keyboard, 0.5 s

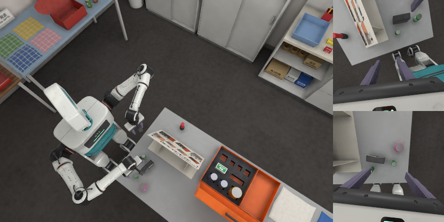R -238 1462 209, -1 100 0, -70 -1 -71, 122. L -227 1390 471, 0 100 0, -73 0 -69, 58. Base. Camera 1675, -2 92 40, 100 2 0

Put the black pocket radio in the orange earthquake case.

R> d48 f66 w34 L> a1 r2 w12 q1
